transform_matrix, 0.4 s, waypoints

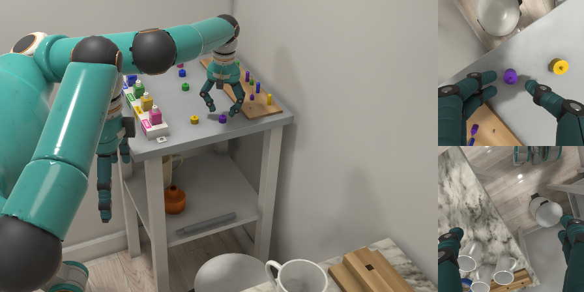R 331 -184 241, 0 0 -100, 0 100 0, 126, tips 0 -75 146, 12 74 147, -12 74 147. L 524 358 44, 0 -1 -100, -98 18 0, 37, tips 0 28 145, 12 -27 146, -12 -27 146. Base. Camera 504 -875 847, 1 80 -60, 100 0 2
right matrix: -1.000 -0.001 0.001 0.331 -0.001 1.000 0.000 -0.184 -0.001 0.000 -1.000 0.241; gripper: 0.126; thumb: 0.000 -0.075 0.146; index: 0.012 0.074 0.147; middle: -0.012 0.074 0.147
left matrix: -0.181 -0.984 0.001 0.524 -0.984 0.181 -0.006 0.358 0.005 -0.002 -1.000 0.044; gripper: 0.037; thumb: 0.000 0.028 0.145; index: 0.012 -0.027 0.146; middle: -0.012 -0.027 0.146
base: 0.000 0.000 0.000

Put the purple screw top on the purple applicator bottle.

left matrix: -0.180 -0.984 0.002 0.522 -0.984 0.180 -0.006 0.359 0.005 -0.003 -1.000 0.023; gripper: 0.030; thumb: 0.000 0.024 0.145; index: 0.012 -0.023 0.146; middle: -0.012 -0.023 0.146
